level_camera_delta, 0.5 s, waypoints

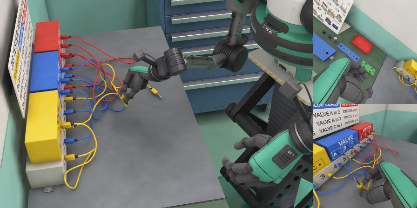R -122 808 1054, -52 83 -22, -38 0 92, 1, tips 15 36 124, 16 59 125, 7 45 63, -10 43 56, -22 42 51. L 134 621 609, -48 57 67, 55 -40 73, 25, tips 15 -26 124, 21 -67 126, 4 -67 125, -12 -68 122, -27 -69 109. Base. Camera 939, -2 62 78, 100 3 0

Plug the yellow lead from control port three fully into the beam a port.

R530525417499504496499t505518494i503484494m500500500r500500500l500500500 L500500500500500500501m500500500r500500500l500500500 B500500500
